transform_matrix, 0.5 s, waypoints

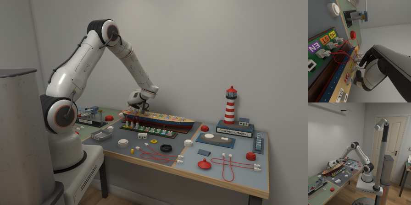R 752 -174 86, 70 -19 -68, 34 93 10, 8, tips 25 46 155, 25 88 156, 9 63 104, -14 58 92, -31 56 82. Base. Camera -574 -410 534, 95 11 -29, 11 -99 -2
matrix: -0.622 0.342 0.705 0.752 0.302 0.935 -0.187 -0.174 -0.723 0.097 -0.684 0.086; gripper: 0.008; thumb: 0.025 0.046 0.155; index: 0.025 0.088 0.156; middle: 0.009 0.063 0.104; ring: -0.014 0.058 0.092; little: -0.031 0.056 0.082
base: 0.000 0.000 0.000

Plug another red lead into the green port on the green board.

matrix: -0.621 0.342 0.706 0.750 0.309 0.934 -0.181 -0.174 -0.721 0.105 -0.685 0.090; gripper: 0.006; thumb: 0.024 0.047 0.155; index: 0.025 0.086 0.157; little: -0.030 0.056 0.084
base: 0.000 -0.001 0.000
